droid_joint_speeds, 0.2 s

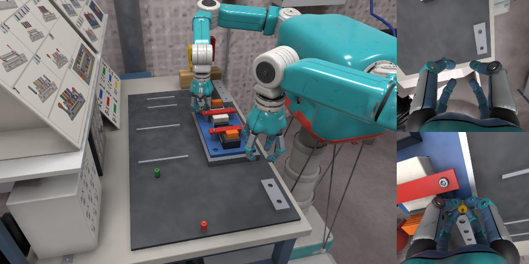R joints 89 43 -85 104 -87 78 -41, 424 -110 65, 0 0 -100, 50 -87 0, 9, tips 0 -11 121, 11 0 121, 0 11 122, -12 0 121. L joints 93 84 -75 122 -71 89 -92, 373 308 199, 0 -1 -100, -86 -51 0, 39, tips 0 25 123, 26 0 123, 0 -27 123, -27 0 123. Torso joints 456. Base. Camera 625 780 636, -17 -79 -60, -98 21 1

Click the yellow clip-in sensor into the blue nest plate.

[-0.01, -0.01, -0.01, 0.00, -0.01, -0.01, 0.01, 0.93, 0.000, -0.086, 0.055, 0.121, 0.000, 0.091, 0.000, 0.121, 0.091, -0.119, 0.000, 0.087, -0.07, -0.45, -0.07, -0.39, -0.18, -0.06, 0.16, 0.76, 0.000, -0.005, 0.000, -0.008, 0.000, 0.000, 0.000, 0.010, 0.000, 0.007, 0.000, 0.000, 0.000, 0.000, 0.000, 0.00]
